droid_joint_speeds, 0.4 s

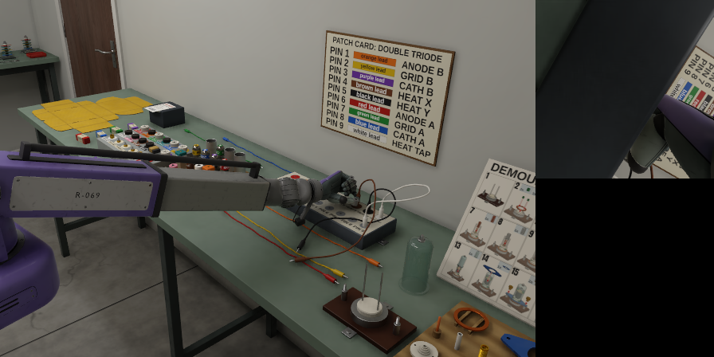R joints 12 71 277 -126 -19 47, 933 -280 69, 41 -89 -18, 91 42 3, 0, tips 18 38 103, 19 57 103, 7 33 72, -8 29 65, -17 31 58. Torso joints 714. Base. Camera -177 -829 708, 70 56 -43, 63 -78 1

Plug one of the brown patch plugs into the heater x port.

[0.00, 0.00, -0.001, 0.16, 0.04, -0.13, 1.00, 0.005, 0.020, -0.022, 0.005, -0.013, -0.018, 0.000, 0.000, -0.007, 0.001, -0.001, -0.005, 0.000, 0.000, -0.004, 0.000, 0.000, 0.000, 0.000]
